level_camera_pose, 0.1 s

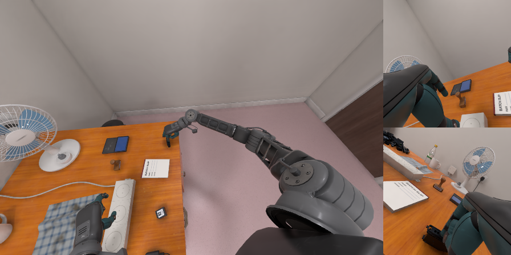R -143 690 401, -31 94 -13, -91 -33 -25, 0, tips 21 44 80, 18 47 124, 6 44 74, -10 40 66. L -287 521 38, -13 91 40, 49 41 -77, 32, tips 15 -14 124, 15 -80 126, 6 -43 75, -10 -41 66. Base. Head -50 54. Camera 1484, 0 81 58, 100 0 0
R464672350469594487409467475000t500500500i500500500m500500500r500500500 L428630259487591540549541423032t500500500i500500500m500500500r500500500 B500500500 E500500

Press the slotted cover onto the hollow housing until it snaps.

R464673350i500501500m500500499 Lt500499500i500499500m500500499
